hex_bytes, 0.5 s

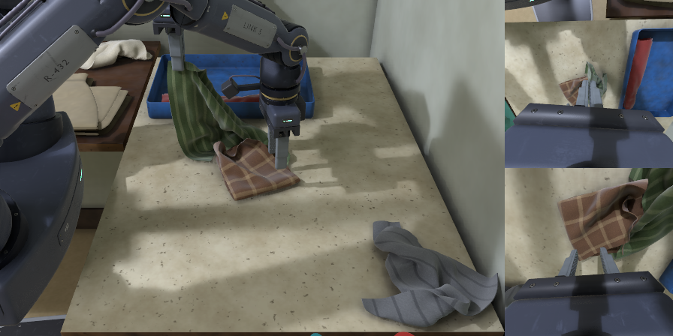R 47 554 804, 0 100 0, -21 0 98, 42. L -133 400 874, 0 100 0, 10 0 99, 2. Base. Camera 611, 0 59 81, 100 0 0

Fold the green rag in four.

84E74B86C8068076E39D9800800800800800800F86800800800
